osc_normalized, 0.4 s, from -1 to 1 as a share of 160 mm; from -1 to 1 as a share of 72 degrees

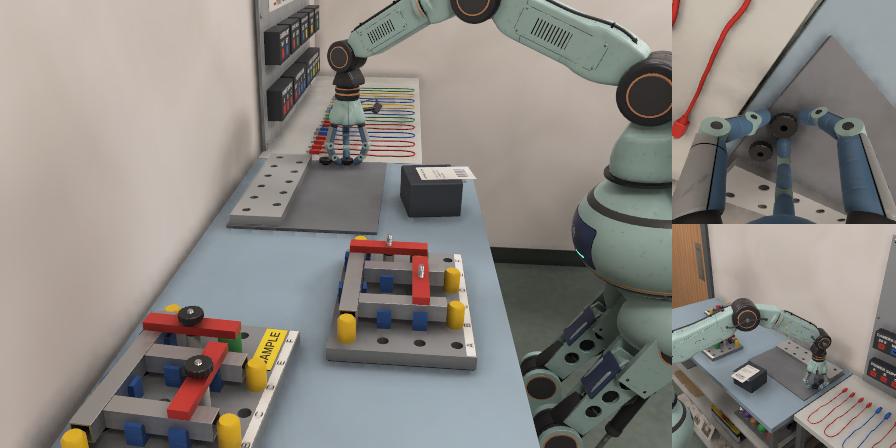R 573 -276 876, 0 0 -100, -16 99 0, 36, tips 0 -26 146, 23 13 146, -22 13 147. Base. Camera 425 1221 1370, 11 -91 -41, -99 -12 0

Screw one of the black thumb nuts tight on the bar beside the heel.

[0.000, 0.000, 0.000, 0.000, 0.000, 0.000, 0.81, 0.000, 0.022, 0.000, -0.036, -0.019, 0.001, 0.031, -0.016, 0.001, 0.000, 0.000, 0.000]
